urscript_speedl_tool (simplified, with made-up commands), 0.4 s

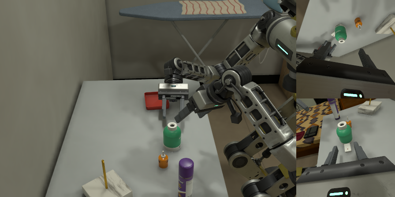R 67 699 956, -7 47 -88, -100 0 8, 50. L 110 598 811, -51 80 32, -78 -26 -57, 87. Base. Camera 769, -2 55 84, 100 3 0

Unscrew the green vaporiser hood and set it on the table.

right: speedl(in_tool([0.000, 0.000, 0.000, 0.00, 0.00, 0.00]), a=5)
right: rq_move(139)
left: speedl(in_tool([-0.036, 0.004, 0.032, 0.31, 0.28, 1.55]), a=5)
left: rq_move(63)
set_base([0.000, 0.000, 0.000])
